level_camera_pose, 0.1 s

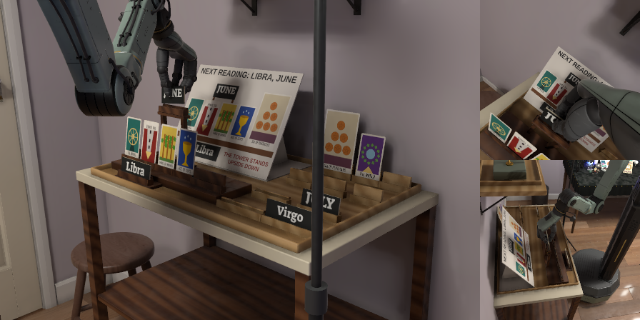R -191 219 1476, -13 99 -1, 63 9 77, 0, tips 20 46 148, 27 64 150, 5 63 148, -16 59 145. Base. Camera 1272, -1 27 96, 100 3 0
R452555619487599499563509577000t500500500i500500500m500500500r500500500 B500500500

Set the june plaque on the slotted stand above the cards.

R452556619486599499561509579000t501511496i500492497r500498499
